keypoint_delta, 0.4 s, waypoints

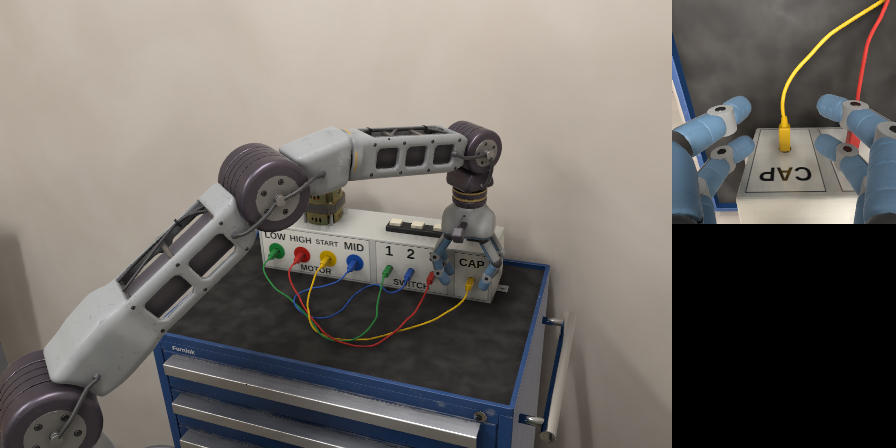R 201 653 1074, -1 100 0, -93 0 37, 51, tips 19 -33 147, 18 34 146, -18 34 146, -18 -34 146. Camera 737, -3 44 90, 100 6 0

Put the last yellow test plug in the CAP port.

R478422443496500502505500498t500500500i500499500m500499500r500501500
